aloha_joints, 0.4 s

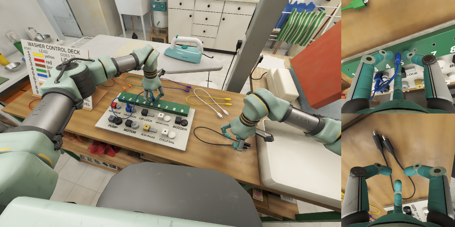R joints 62 48 -73 118 -147 116 89, 420 -229 859, 0 0 -100, -48 88 0, 29, tips 0 -23 132, 19 11 132, -20 11 132. L joints 82 22 -91 64 -128 101 -78, 617 164 880, 1 3 -100, 0 -100 -3, 23, tips 0 20 146, 17 -10 146, -16 -10 146. Torso joints 378. Base. Camera 103 8 1407, 62 7 -78, 12 -99 0
[1.437, 0.379, -1.593, 1.124, -2.228, 1.762, -1.362, 0.16, 0.000, 0.020, 0.146, 0.017, -0.010, 0.146, -0.016, -0.010, 0.146, 1.076, 0.845, -1.266, 2.061, -2.572, 2.031, 1.545, 0.21, 0.000, -0.023, 0.132, 0.019, 0.011, 0.132, -0.020, 0.011, 0.132, 0.378, 0.000, 0.000, 0.000]

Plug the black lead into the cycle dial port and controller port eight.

[1.498, 0.390, -1.589, 1.154, -2.219, 1.829, -1.380, 0.22, 0.000, 0.025, 0.146, 0.022, -0.013, 0.146, -0.021, -0.013, 0.146, 1.000, 0.807, -1.291, 2.025, -2.629, 1.957, 1.562, 0.13, 0.000, -0.017, 0.132, 0.015, 0.009, 0.132, -0.016, 0.009, 0.132, 0.379, 0.000, 0.000, 0.000]
